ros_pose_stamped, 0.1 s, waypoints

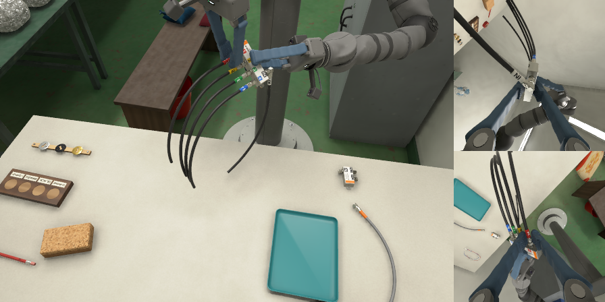R 653 -84 334, -11 8 -99, -65 -76 1, 9. L 630 -41 313, 55 -80 24, 39 49 78, 16. Camera 1228 13 753, -61 -13 -78, -16 99 -4
right_pose: {position: {x: 0.6532, y: -0.0843, z: 0.3341}, orientation: {x: -0.936, y: 0.344, z: 0.066, w: 0.019}}
right_gripper: {position: 0.0094}
left_pose: {position: {x: 0.6297, y: -0.0410, z: 0.3128}, orientation: {x: 0.503, y: 0.358, z: -0.016, w: 0.786}}
left_gripper: {position: 0.0165}

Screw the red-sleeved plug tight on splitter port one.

right_pose: {position: {x: 0.6531, y: -0.0849, z: 0.3339}, orientation: {x: -0.936, y: 0.344, z: 0.066, w: 0.020}}
right_gripper: {position: 0.0206}
left_pose: {position: {x: 0.6306, y: -0.0408, z: 0.3140}, orientation: {x: 0.498, y: 0.362, z: -0.015, w: 0.788}}
left_gripper: {position: 0.0002}
